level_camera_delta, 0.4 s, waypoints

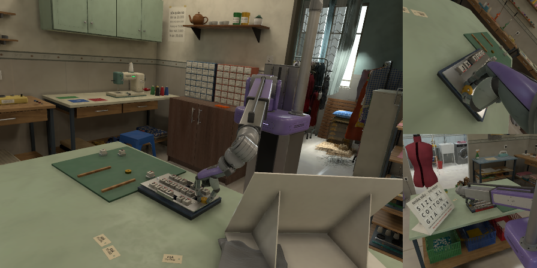R 50 473 866, 0 100 -1, -91 0 41, 16, tips 17 33 120, 24 63 123, 5 64 122, -8 28 66, -17 31 57. Base. Camera 518, 2 27 96, 100 -8 0

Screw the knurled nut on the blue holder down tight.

R500501502501508500485t502528487i498485495m500487494r500500498l500500501 B500500500
